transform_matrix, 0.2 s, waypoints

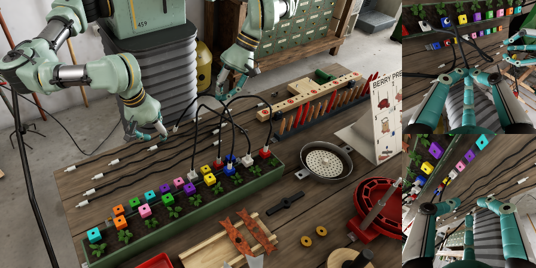R 523 -193 225, -6 28 -96, -96 -29 -2, 37, tips 0 -27 147, 23 13 147, -23 13 146. L 541 12 290, 1 -47 -88, 31 -84 45, 0, tips 0 7 147, 5 -5 148, -5 -3 146. Base. Camera 1103 -385 802, -62 36 -70, 51 86 0
right matrix: 0.288 -0.956 -0.062 0.523 -0.914 -0.293 0.279 -0.193 -0.285 -0.023 -0.958 0.225; gripper: 0.037; thumb: 0.000 -0.027 0.147; index: 0.023 0.013 0.147; middle: -0.023 0.013 0.146
left matrix: 0.949 0.315 0.008 0.541 0.281 -0.838 -0.468 0.012 -0.141 0.446 -0.884 0.290; gripper: 0.000; thumb: 0.000 0.007 0.147; index: 0.005 -0.005 0.148; middle: -0.005 -0.003 0.146
base: 0.000 0.000 0.000

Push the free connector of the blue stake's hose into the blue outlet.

right matrix: 0.229 -0.967 -0.111 0.453 -0.926 -0.251 0.280 -0.181 -0.299 0.039 -0.954 0.212; index: 0.022 0.014 0.147; middle: -0.023 0.014 0.146
left matrix: 0.857 0.515 -0.001 0.541 0.456 -0.760 -0.463 0.005 -0.239 0.397 -0.886 0.291; gripper: 0.039; thumb: 0.000 -0.021 0.127; index: -0.027 0.016 0.116; middle: 0.025 0.015 0.117
